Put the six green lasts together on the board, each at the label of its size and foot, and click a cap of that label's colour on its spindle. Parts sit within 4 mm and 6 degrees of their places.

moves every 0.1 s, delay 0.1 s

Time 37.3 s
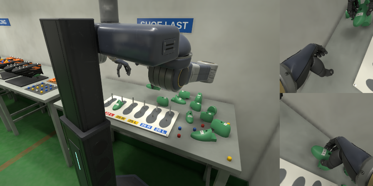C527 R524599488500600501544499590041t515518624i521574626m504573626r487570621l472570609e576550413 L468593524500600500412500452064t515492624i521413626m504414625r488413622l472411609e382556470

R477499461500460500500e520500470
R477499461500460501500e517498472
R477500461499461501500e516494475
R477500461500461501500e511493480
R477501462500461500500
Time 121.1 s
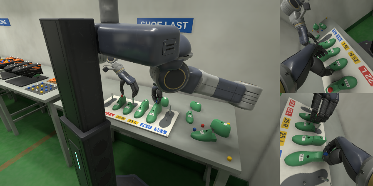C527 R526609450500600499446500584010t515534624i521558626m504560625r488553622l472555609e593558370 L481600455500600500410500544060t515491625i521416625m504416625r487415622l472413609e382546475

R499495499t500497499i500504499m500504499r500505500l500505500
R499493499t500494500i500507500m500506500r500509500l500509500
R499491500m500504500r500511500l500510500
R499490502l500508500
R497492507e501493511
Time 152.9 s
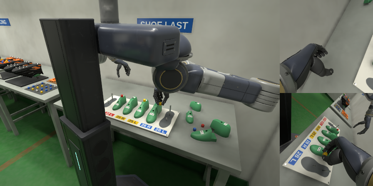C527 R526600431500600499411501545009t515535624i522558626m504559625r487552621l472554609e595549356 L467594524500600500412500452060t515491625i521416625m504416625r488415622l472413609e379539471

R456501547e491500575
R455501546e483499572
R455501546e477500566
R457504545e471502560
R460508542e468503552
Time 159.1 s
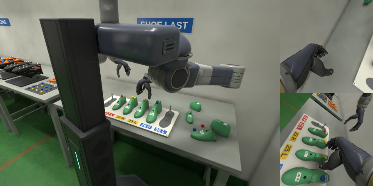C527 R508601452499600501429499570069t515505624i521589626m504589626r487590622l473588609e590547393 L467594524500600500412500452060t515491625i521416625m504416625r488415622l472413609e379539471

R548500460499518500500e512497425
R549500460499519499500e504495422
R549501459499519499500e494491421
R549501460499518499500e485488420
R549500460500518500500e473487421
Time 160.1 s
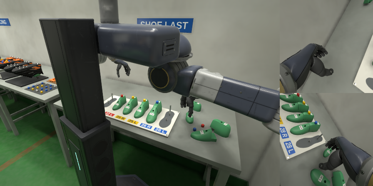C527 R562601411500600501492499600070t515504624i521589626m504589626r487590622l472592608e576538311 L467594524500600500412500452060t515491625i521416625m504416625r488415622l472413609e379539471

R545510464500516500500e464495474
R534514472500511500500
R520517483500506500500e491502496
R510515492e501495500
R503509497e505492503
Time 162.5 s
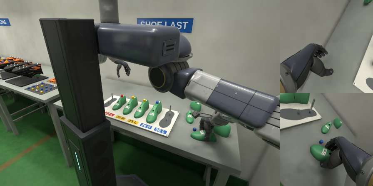C527 R581627396500600500514500599051t515514624i521581626m504579626r487580622l472580610e567539303 L467594524500600500412500452060t515491625i521416625m504416625r488415622l472413609e379539471

R500503499t501514498i500493499m500497499r500497500l500498500e501502501
Rt503532492i500485497m500493497
Rt504545485i500478495m500489496
Rt504542486m500488497r501493498
Rt503542486i499474495m500485497l500498500
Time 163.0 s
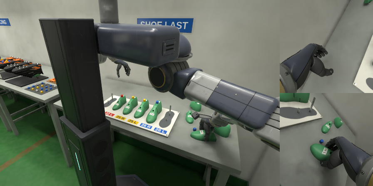C527 R581628396500600500514500599048t515516624i521580625m504578625r487576622l472576609e567540303 L467594524500600500412500452060t515491625i521416625m504416625r488415622l472413609e379539471

hold
R499499498t502539487i499476495m500486497r500494499
R499490498t502536489i500478496m501487497r500495499
R500477499t501533491i500480497m501489498
R500463500t501530492i500482497m501490498r500496500
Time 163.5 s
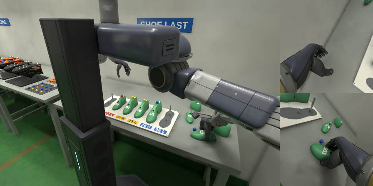C527 R581626396500600500514500599047t516516624i520580625m504578625r487574621l472574609e567539303 L467594524500600500412500452060t515491625i521416625m504416625r488415622l472413609e379539471

R497455500500499500500t500528493i500483497
R489454505500492500500t500527494m500491498
R480459511500483500500t500526494i500484497
R470471518500474500500t500526494i500485498e513495510
R463483522500468500500t500526494i500486498e525504519
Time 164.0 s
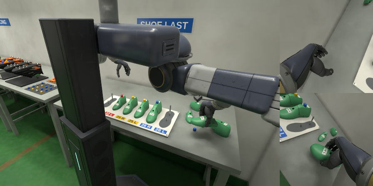C527 R577604399500600500501500600048t515515624i521579625m504577626r487574622l472574609e565526302 L467594524500600500412500452060t515491625i521416625m504416625r488415622l472413609e379539471

R459492524500465501500t500528494i500484498e533513526
R458497525500465501500t500530492i500483497m501490497r500495499e538515534
R458499525501465500500t500531492e539515542
R458501525501466500500m501490498e539516550
R458505524500467501500t501532492i500483497e536517559
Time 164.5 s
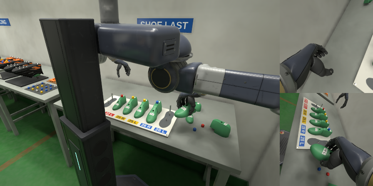C527 R555600412500600500440500580048t515515624i521579625m504577625r487574622l472574609e582531318 L467594524500600500412500452060t515491625i521416625m504416625r488415622l472413609e379539471

R461511523500469501500e530517563
R471521519501479500500e519518550
R483530513501491500500e509518533
R494530508
R500523505
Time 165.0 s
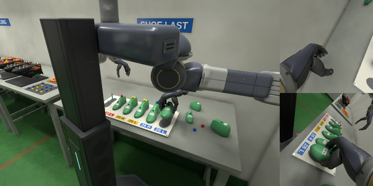C527 R538607422500600500411500546048t515515624i521579625m504577626r487574622l472574609e595540346 L467594525500600500412500452060t515491625i521416625m504416625r488415622l472413609e379539471

R502515503500500500500
R502509501t500531492r501495499
R501504501
R500501500501500500500
R500500499
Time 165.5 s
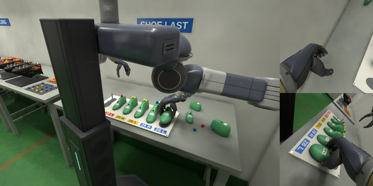C527 R537617425499600500411500546048t515515624i521579625m504577626r488574622l472574609e595546349 L467594524500600500412500452060t515491625i521416625m504416625r488415622l472413609e379539471

hold
hold
hold
R500500500
R500502500499501499500
R500503499
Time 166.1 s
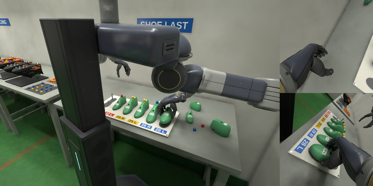C527 R538618425500600500411499546048t515515624i521579625m504577626r488574622l472574609e595546349 L467594524500600500412500452060t515491625i521416625m504416625r488415622l472413609e379539471

R499504499
R499504499
R500504499
R500504499
R500504499
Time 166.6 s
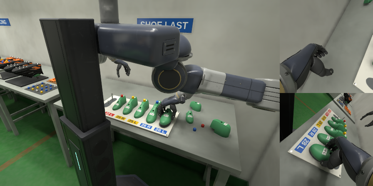C527 R538621425500600499411500546048t515515624i521579625m504577626r488574622l472574609e595547350 L467594524500600500412500452060t515491625i521416625m504416625r488415622l472413609e379539471

R500504499
R499504498
R499505498t501530492i500484497
R500505499e500501502
R500504499e500500502
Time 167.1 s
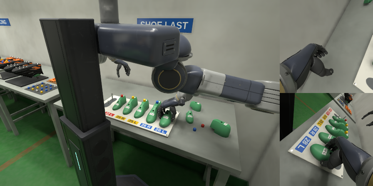C527 R538623425500600499411500546048t515515624i521579625m504577626r488574622l472574609e594549350 L467594524500600500412500452060t515491625i521416625m504416625r488415622l472413609e379539471

R500503499e500501501
R500502499e500502500
Re500501500
hold
hold
hold
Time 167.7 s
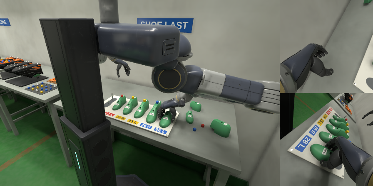C527 R538625425500600500411500546048t515515624i521579625m505577626r488574622l472574609e594549350 L467594524500600500412500452060t515491625i521416625m504416625r488415622l472413609e379539471

hold
Rt501516498i500492499m500495499r500498499
Rt500499500i500499500m500499500r500499500
R500499499t500498500i500501500m500501500r500501500l500502500
R500497499t500498500i500503500m500503500r500503500l500503500
R500489499t500497500i500504500m500504500r500504500l500505500
R500478499t500492500i500507500m500507500r500510500l500511500
R500466499i500506500m500507500r500511500l501510500e503480495
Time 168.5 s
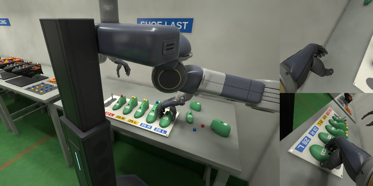C527 R538621425500600500411501546056t515511624i521583625m504581626r488578622l472578609e595548350 L467594524500600500412500452060t515491625i521416625m504416625r488415622l472413609e379539471

R502458498500503500500t500497500i500501500m500504500r500506500l500508500e502474491
R514461495500514500500t500501500e496475476
R528470491500525500500l500501500e489478459
R537482488500532500500e483480454
R541491487500536500500e480480456
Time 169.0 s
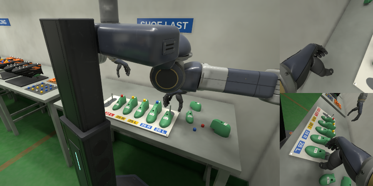C527 R546603423500600500426501568064t515507624i521586625m504586626r488586622l472589609e593536339 L467594524500600500412500452060t515491625i521416625m504416625r488415622l472413609e379539471

R542496488500537500500e480478462
R542498488501537500500e480476472
R541500488500537500500e482478477
R541500488500537500500e485478485
R541499488500537499500e488484488
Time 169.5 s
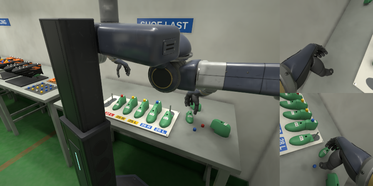C527 R569601417500600500488500599064t515507624i521586625m504586626r488586622l472588609e583524320 L467594524500600500412500452060t515491625i521416625m504416625r488415622l472413609e379539471

R541500487500538499500
R542501488500538500500
R542501488500538500500
R542505488500537500500
R540509489500535499500
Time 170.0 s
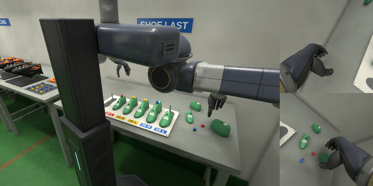C527 R592602411499600500555501583064t515507624i521586625m504586626r488586622l472588609e578526314 L467594524500600500412500452060t515491625i521416625m504416625r488415622l472413609e379539471

R531514491500525499500e506524505
R521517494500514499500
R511514496500506500500
R503509498500502500500
R500505499
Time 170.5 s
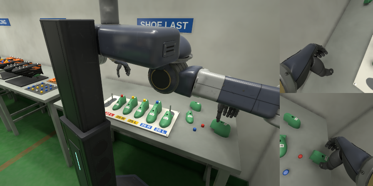C527 R606609408500600500579500561064t515507624i521586625m504586626r488586622l472588609e580538315 L467594524500600500412500452060t515491625i521416625m504416625r488415622l472413609e379540471

R499502500
hold
hold
R499505499
R499512499
R499519499
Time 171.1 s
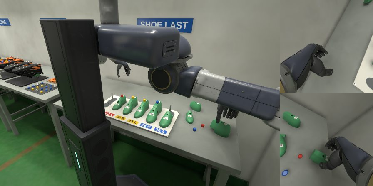C527 R605611408500600500579500561064t515507624i521586625m504586626r488586622l472588609e580540315 L467594524500600500412500452060t515491625i521416625m504416625r488415622l472413609e379540471

R499523499
R499524499e499515503
R499522499t500504500i500496500m500496500r500496500l500496500
R499518499t500512500i500488500m500488500r500488500l500488500
R499514498t500512500i500488500m500488500r500488500l500488500
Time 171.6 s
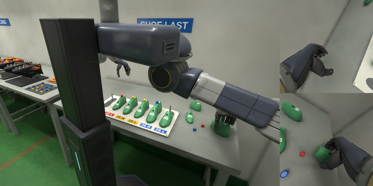C527 R605623408500600500579500561062t515508624i521585625m504586626r488585622l473587609e579548316 L467593524500600500412500452060t515491625i521416625m504416625r488415622l472413609e379539471

R500508499t500511500i500488500m500487500r500488500l500489500
R500504499t500499500i500499500m500499500r500494500l500495500
Rt501515497i499494498m500497498r500498499l500497500
R499502499t503533491i499487496m500494497r500496499
Rt504544484i499479494m500489496r500495499
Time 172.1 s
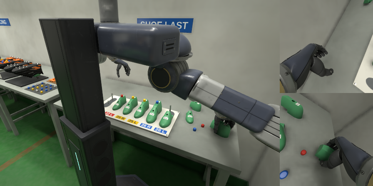C527 R605627408500600500579500561044t515515625i521573625m504575626r488572622l472573609e578552316 L467594524500600500412500452060t515491625i521416625m504416625r488415622l472413609e379539471

Rt503542485
Rt502542484i500476493m500485496r501494499l500497500
Ri500475493
R500499499l500498500
R499490499t501540486i499476494m501486497
R499477500t500538487i499478495
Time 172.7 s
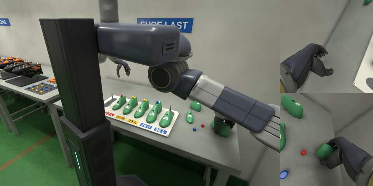C527 R605627408500600500579500561041t517519624i521574625m504575625r488573622l472570609e578552317 L467594524500600500412500452060t515491625i521416625m504416625r488415622l472413609e379539471

R500463500t500536488i499479495m501487497r500495499e505471498
R498454500500497500500t499534489i500480495m500488496
R489454505500488500500t499531491i500482496m500489497
R479460510500478500500t498529492i500483496m500490497r501496499
R471472515500470500500t498528492i500484496
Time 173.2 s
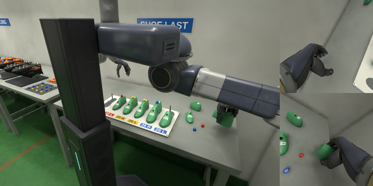C527 R604611408500600500577500564042t516518624i521574625m504575626r487573622l472570609e580536315 L467594524500600500412500452060t515491625i521416625m504416625r488415622l472413609e379539471

R466484518500464500500t498527493i500485497
R464492520500462500500
R463496520500462500500t500531491i499484496
R462498521500462500500t501533491i499484496m501489497
R462499521500461500500t501534490i499483496
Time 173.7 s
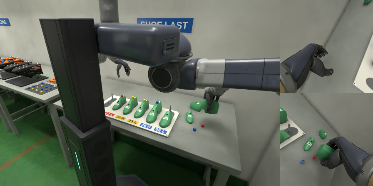C527 R587600417500600499525500597042t514517624i521573625m504575626r488573622l472570609e582520320 L467594524500600500412500452060t515491625i521416625m504416625r488415622l472413609e379539471

R462500520500461501500t502535489i500482495
R462500520500461501500e519530527
R462500520501461500500e519524536
R462500520501461500500t502536489m500488497e519519543
R463501520500462500500e517517549
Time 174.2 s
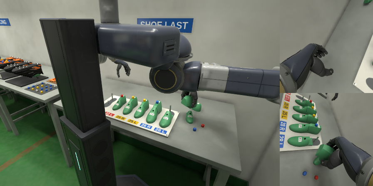C527 R565600429500600500448500585042t514517624i522573625m505575626r488574622l472570609e591533334 L467594524500600500412500452060t515491625i521416625m504416625r488415622l472413609e379539471

R464503519500464500500e513517553
R469506516500472500500t502535490m500489497e508514546
R476508512500481500500e504511535
R485507506501491500500e501507520
R493506502t502533490i499483496e500503508
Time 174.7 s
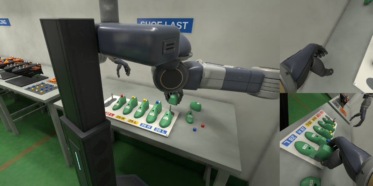C527 R547603439500600500409500542042t514517624i522573625m505575626r488574622l472570609e597541359 L467594525500600500412500452060t515491625i521416625m504416625r488415622l472413609e379539471

R498504500500500500500e500503503
Re500502502
R500500499
hold
hold
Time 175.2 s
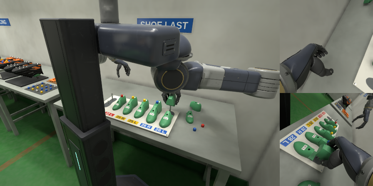C527 R545605440500600500408500540042t514517624i521573625m505575626r488574622l472570609e597542362 L467594524500600500412500452060t515491625i521416625m504416625r488415622l472413609e379539471

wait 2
R499500499501502500500
R499502499
R499504499
R499505498
R500505498
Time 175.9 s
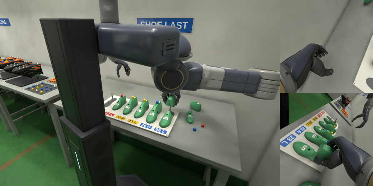C527 R545606440500600500409500542042t515517624i521573625m505575626r488574622l472570609e596543361 L467594524500600500412500452060t515491625i521416625m504416625r488415622l472413609e379539471

R500505499
R500504500
R499504499
R499504499
R499505499
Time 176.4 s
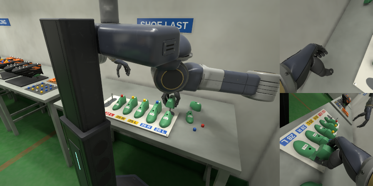C527 R545609440500600500409500542042t515517624i521573625m505575626r488574622l472570609e596545361 L467594524500600500412500452060t515491625i521416625m504416625r488415622l472413609e379539471

R499505499
R499505499e500500501
R499504499
R499504499
R499505499
